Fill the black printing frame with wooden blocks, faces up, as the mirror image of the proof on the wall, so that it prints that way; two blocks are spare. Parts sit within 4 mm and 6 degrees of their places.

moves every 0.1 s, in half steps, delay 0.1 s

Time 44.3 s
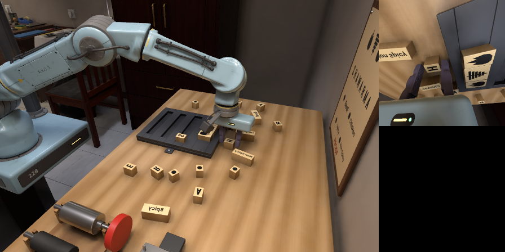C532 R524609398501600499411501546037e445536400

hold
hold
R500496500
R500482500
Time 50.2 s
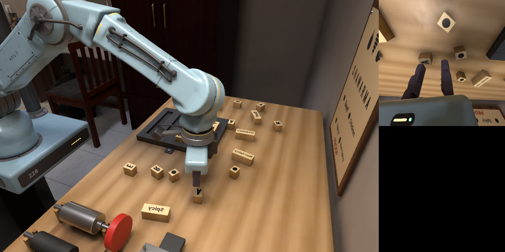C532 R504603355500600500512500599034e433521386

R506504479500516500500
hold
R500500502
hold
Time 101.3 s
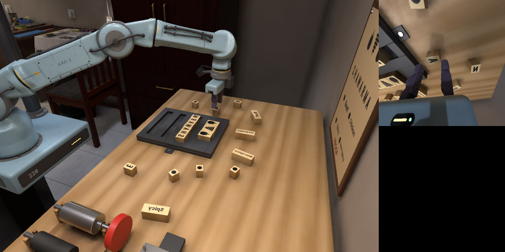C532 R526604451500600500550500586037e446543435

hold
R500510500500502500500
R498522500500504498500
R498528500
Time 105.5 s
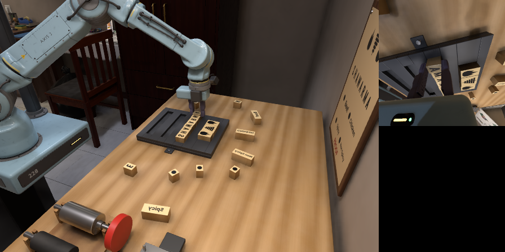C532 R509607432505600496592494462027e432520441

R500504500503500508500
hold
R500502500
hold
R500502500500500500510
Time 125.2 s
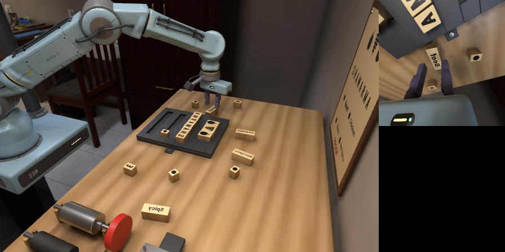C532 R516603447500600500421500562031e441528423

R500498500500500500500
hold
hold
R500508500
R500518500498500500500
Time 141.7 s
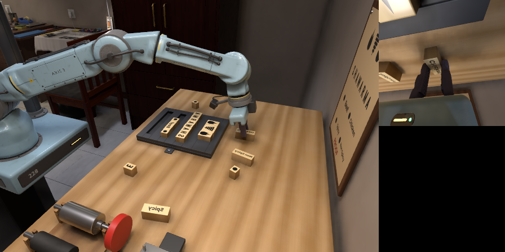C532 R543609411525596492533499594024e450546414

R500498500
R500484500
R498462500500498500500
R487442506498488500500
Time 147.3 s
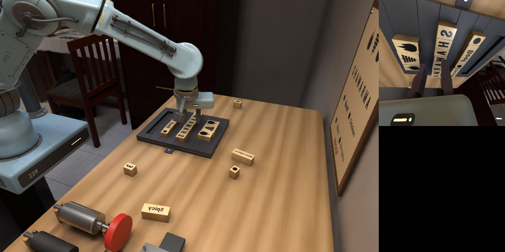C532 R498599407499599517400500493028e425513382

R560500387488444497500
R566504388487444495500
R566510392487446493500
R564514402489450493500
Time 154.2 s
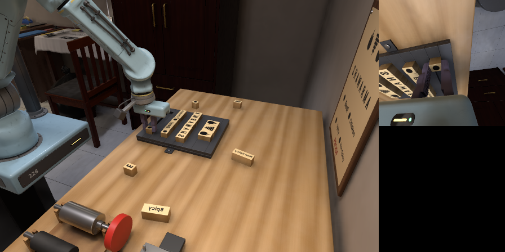C532 R466607412501600498408502539021e412498391

hold
hold
R500502500500500500510
R500502500500500500507
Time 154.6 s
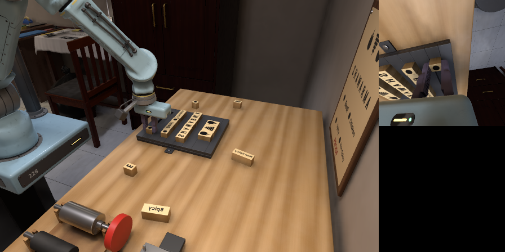C532 R466607412499600499408500539021e412498390

hold
hold
R500498500
R498494500
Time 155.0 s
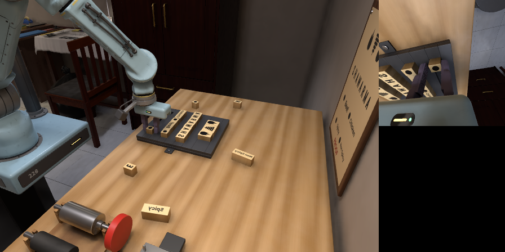C532 R466607412499600499408500539028e412498390

R496486500
R496474498500502500500
R501466490500506500500
R508470465500518500500
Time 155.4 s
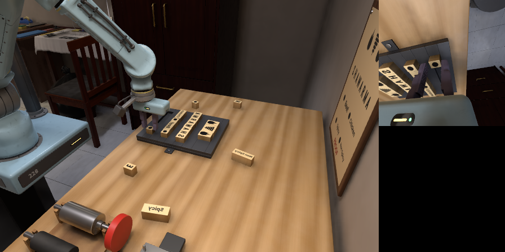C532 R465603412499600499408500540028e410497390

R513482440500532500500
R520492413500546500500
R522498395500556500500
R525500384500562500500
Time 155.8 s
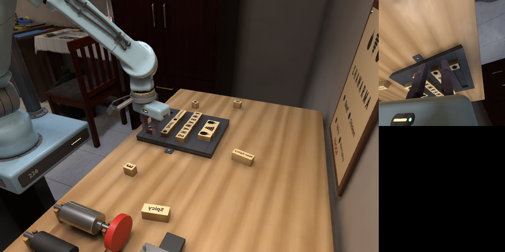C532 R469599397499600500422500563028e407496386

R525500384500562500500
R525500384498560500500
R525502384498560500500
R527504384500562500500
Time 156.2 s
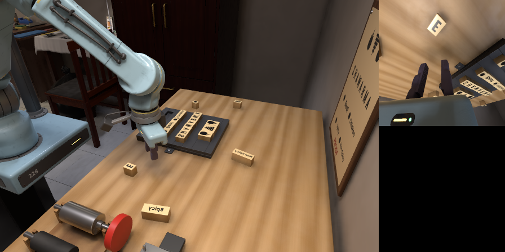C532 R474599375499600500454500589028e408499379

R526508386500562498500
R524514391498558498500
R523516401498552500500
R518516426500538500500
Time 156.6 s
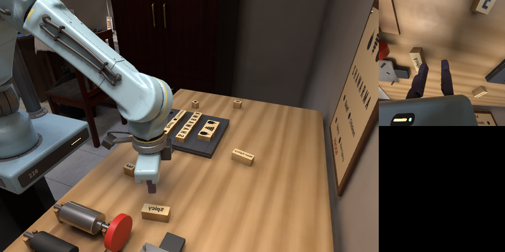C532 R479601350500600500498500600028e412507370

R511510453500524500500
R504504479498512500500
hold
hold
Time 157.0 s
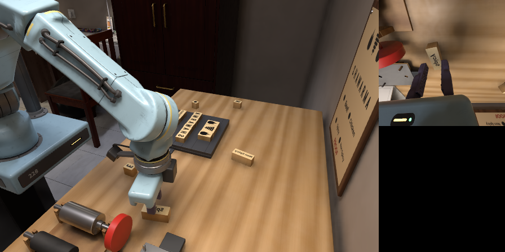C532 R482604338499600500519501598028e416512366

R500500500
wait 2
R500510500
R500520500
R500526498
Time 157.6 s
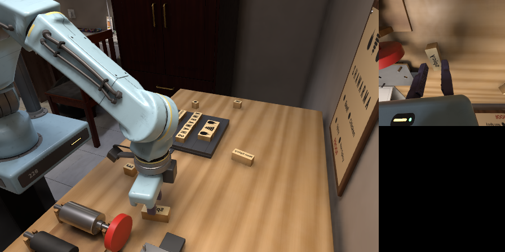C532 R482605338499600499519501598028e416513366

R500524500502500498500
R500516500
R500508500500500500485
hold
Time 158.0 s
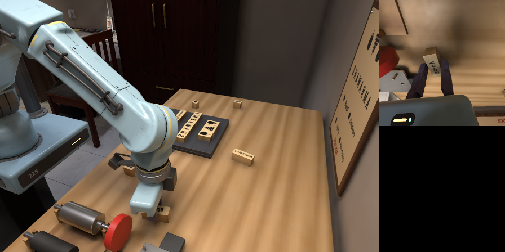C532 R482609338500600500519500598028e417515365

hold
hold
R500498498
R500482500
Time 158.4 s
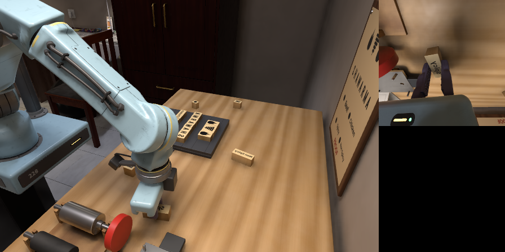C532 R482609338500600500519500598021e417515365

R498462502500502500500e484482504
R498440518500510500500e477468515
R494432539502520500500e477458531
R492450573504538500500
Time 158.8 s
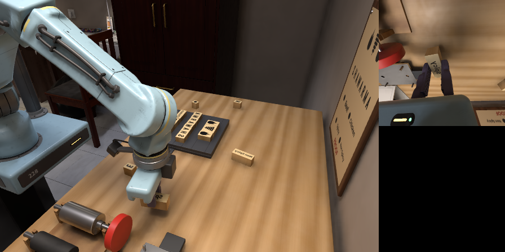C532 R481600341500600500524500597021e415511366

R489474604506558497500
R489492620506568497500
R490496626506572497490
R492498628508574495500
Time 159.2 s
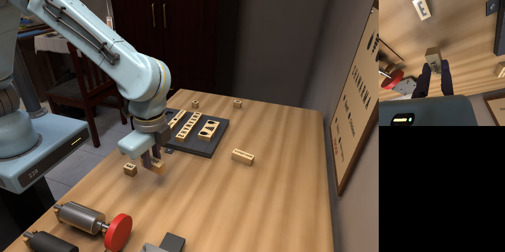C532 R479595363503600504562495578021e411501379

R494498623505574493500
R495498619503574494500
R497500615503574494500
R493502603503572494500
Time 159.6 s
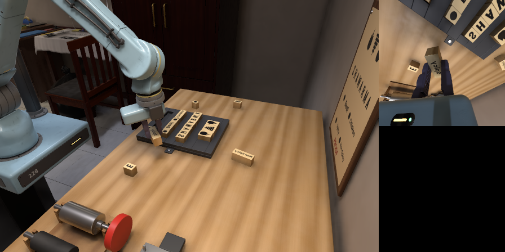C532 R478594390510599503594489534021e409494397

R493504597501570494500
R492510593499568494500
R492516587499566492500
R491516567499552494500
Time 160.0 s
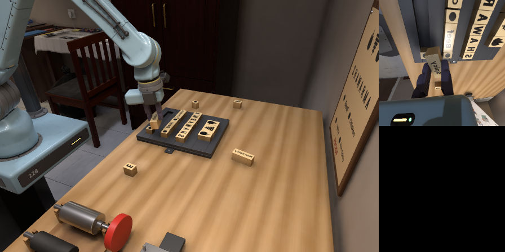C532 R476596411516599497597484483021e407492414

R493510543500534496500
R496506521500516498500
R499502506500506500500
R500500500
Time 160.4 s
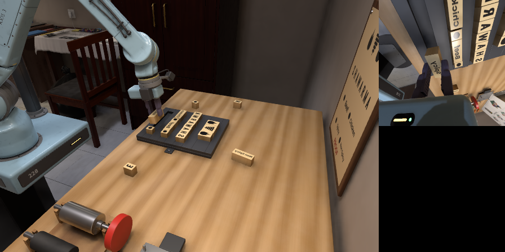C532 R475598420518598493591481463021e406492425

hold
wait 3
R500508500
R500516500
R500518500
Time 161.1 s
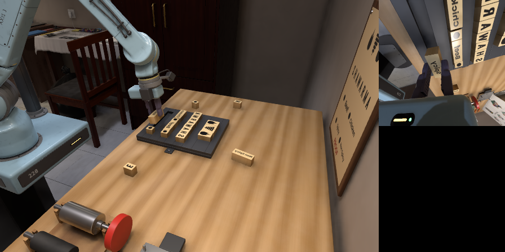C532 R475598419517598493591481462021e406492425

R498516500
R496516500
R496516502
R496512502
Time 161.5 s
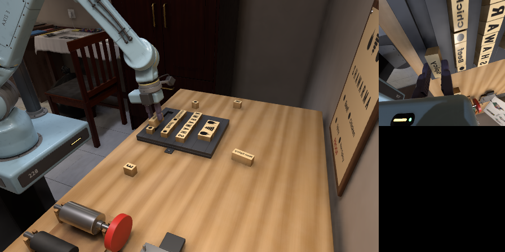C532 R474602419517598493591481462021e408494425

R496510502500500502500
R498512498505500511500
R501514494508500521500
R501514494509500523500
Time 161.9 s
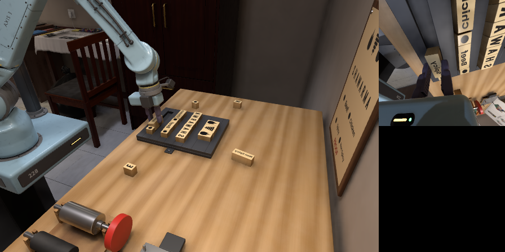C532 R474605420514599495591485462021e410495425

R502508498508500519500
hold
R500502500
hold
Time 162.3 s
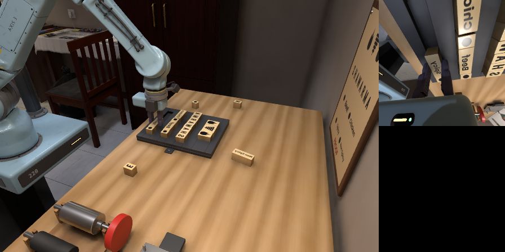C532 R474607419501600500592499461021e416498421

hold
R500502500500500500510
R500502500500500500507
hold
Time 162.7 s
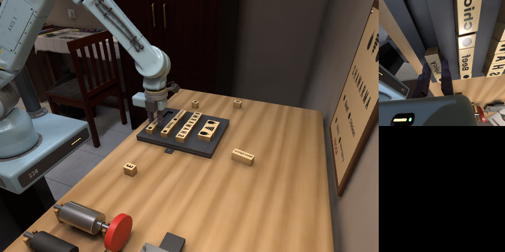C532 R474607419501600500592499461024e416498421

hold
R500498500
R502494498
R504488498
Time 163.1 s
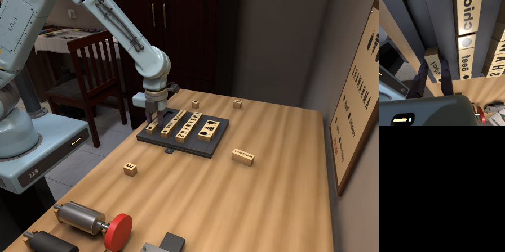C532 R474607419501600500592499461028e416498421

R506476501
R509468509500502500500
R523472530500506500500
R542486550500510500500
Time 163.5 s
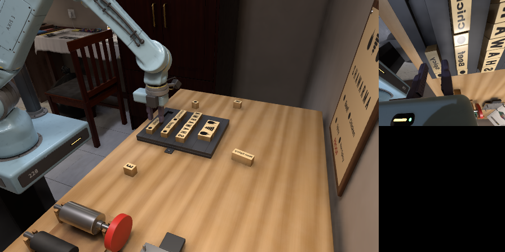C532 R476602419501600500592499461028e414497421

R560496572500516500500
R572498588500522500500
R577504596500522500500e546554549
R577508594500522500500
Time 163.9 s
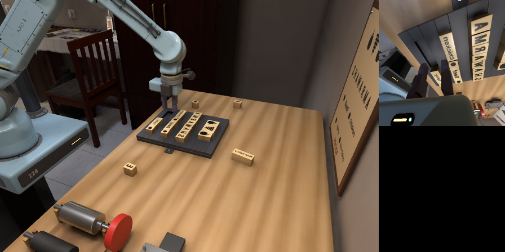C532 R488600434501600500587499450028e419503430

R574512588500520500500
R568514585502518500500
R551514561502514498500
R532510537500510498500
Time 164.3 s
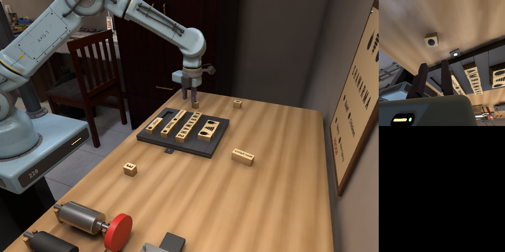C532 R503602454500600500578500438028e430517441

R514504517
hold
R502500498
hold
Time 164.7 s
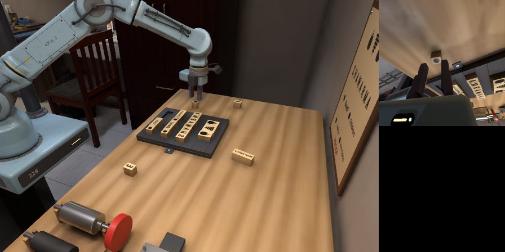C532 R507604459501600500575499434028e432522444

hold
hold
R500510500
R502520500
R502526500500502500500
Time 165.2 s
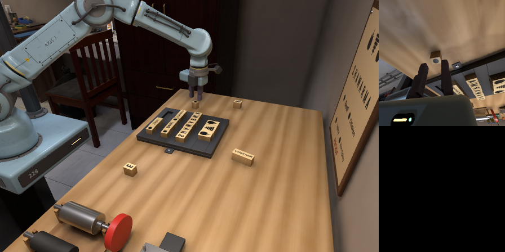C532 R507604458501600500576499434028e432523444

R500524500
R500516500
R500508500500500500485
hold
